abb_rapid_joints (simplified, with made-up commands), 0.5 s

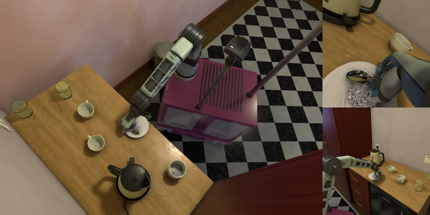R joints -78 27 -14 93 10 24 10, 532 610 21, -12 7 -99, 61 79 -2, 16, tips 14 20 91, 14 60 91, 6 37 62, -8 34 55, -18 33 49. Camera 421 997 1151, -3 -45 -89, -97 -20 13
MoveAbsJ [-78.0,26.7,-14.5,93.5,9.7,24.4,10.1], v10, fine, tool0;
g_MoveTo 16.0;
Set_thumb [14.0,19.5,90.9];
Set_index [13.9,59.6,91.3];
Set_middle [5.5,36.5,61.8];
Set_ring [-8.1,33.8,54.9];
Set_little [-17.6,32.6,49.2];

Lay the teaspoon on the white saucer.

MoveAbsJ [-78.1,26.2,-14.7,92.9,9.4,25.4,10.3], v10, fine, tool0;
g_MoveTo 16.5;
Set_thumb [14.2,19.3,91.5];
Set_index [14.0,59.0,91.7];
Set_middle [5.5,36.7,62.7];
Set_ring [-8.1,33.4,55.3];
Set_little [-17.7,33.3,49.5];
